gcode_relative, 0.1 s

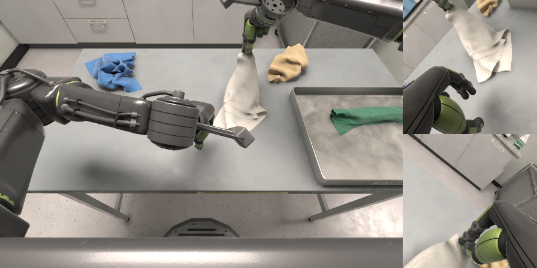R 608 -134 973, 1 1 -100, 100 0 1, 0, tips 14 38 124, 23 42 122, 7 48 126, -10 43 56, -22 42 51. L 348 -4 905, 0 -1 -100, -97 26 0, 40, tips 15 -20 125, 24 -74 126, 6 -74 125, -10 -40 66, -22 -39 59. Base. Head 0 58. Camera 92 -1 1326, 53 0 -85, 0 -100 0

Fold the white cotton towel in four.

T2 G91 G1 X3.0 Y-1.5 Z0.1 A0.0 B0.0 C0.0 S36.0
T2 M100 (thumb) -0.1 -3.9 -1.0
T2 M100 (index) 0.0 3.1 -1.0
T2 M100 (middle) 0.0 2.4 -1.0
